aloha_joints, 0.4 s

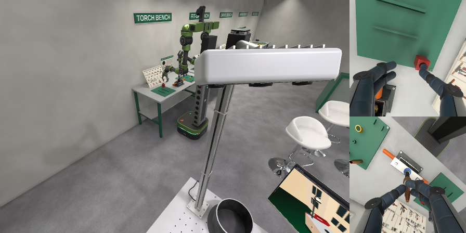R joints -29 -3 121 -39 -103 -119, 423 -107 1093, -1 0 -100, -68 73 1, 3, tips 0 -12 144, 12 4 144, -12 12 147. L joints -11 -2 90 -15 -50 -156, 508 163 913, -1 -1 -100, 99 14 -1, 47, tips 0 32 146, 12 -32 146, -12 -31 146. Torso joints 824. Base. Camera -1060 1830 1866, 51 -62 -59, -77 -64 1
[-0.184, -0.038, 1.564, -0.262, -0.874, -2.717, 0.37, 0.000, 0.032, 0.146, 0.012, -0.032, 0.146, -0.012, -0.031, 0.146, -0.509, -0.053, 2.115, -0.687, -1.805, -2.070, 0.02, 0.000, -0.012, 0.144, 0.012, 0.004, 0.144, -0.012, 0.012, 0.147, 0.824, 0.000, 0.000, 0.000]

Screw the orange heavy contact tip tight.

[-0.184, -0.037, 1.563, -0.262, -0.874, -2.717, 0.37, 0.000, 0.032, 0.145, 0.012, -0.031, 0.146, -0.012, -0.031, 0.146, -0.380, -0.157, 2.220, -0.227, -1.404, -2.828, 0.08, 0.000, -0.013, 0.146, 0.012, 0.007, 0.147, -0.012, 0.009, 0.147, 0.824, 0.000, 0.000, 0.000]
